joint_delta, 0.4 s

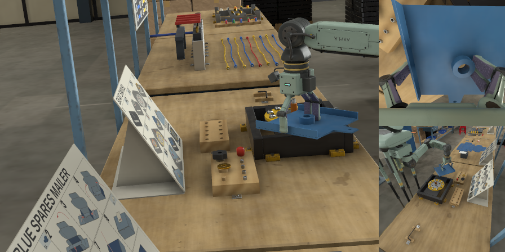R joints -82 107 78 112 70 94 10, 627 171 123, 0 1 -100, -68 -73 -1, 119. Torso joints 618. Base. Camera 856 1699 614, 4 -96 -29, -100 -1 -9

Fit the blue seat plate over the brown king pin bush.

R564545462537424494218491 B500500500
